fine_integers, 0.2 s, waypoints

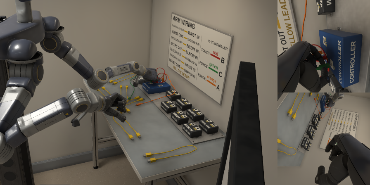R 460 -237 1053, 85 0 -53, 0 100 0, 23, tips 16 20 106, 16 74 107, 7 43 74, -10 40 66, -22 39 60. L 631 559 865, 12 76 -63, -99 17 1, 1, tips 17 -35 106, 18 -56 108, 6 -45 63, -10 -44 56, -22 -42 51. Base. Camera 449 -1244 1637, 5 90 -43, 100 -4 3
45960,-23738,105302,17,21281,45,2323,1643,2033,10636,1640,7385,10749,660,4328,7431,-1014,3999,6585,-2176,3874,5989,63095,55855,86541,-15266,18152,7325,97,1724,-3455,10594,1849,-5602,10839,645,-4502,6264,-986,-4366,5606,-2243,-4244,5107,0,0,0

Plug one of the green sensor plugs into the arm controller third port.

46043,-23684,105279,24,21289,57,2287,1640,1995,10723,1651,7468,10725,661,4337,7373,-1020,3999,6585,-2153,3876,6002,63066,55501,85415,-15287,18217,7169,10,2120,-5150,9598,2257,-3811,9511,645,-4501,6189,-1007,-4250,5594,-2212,-4242,5109,-5,-67,5
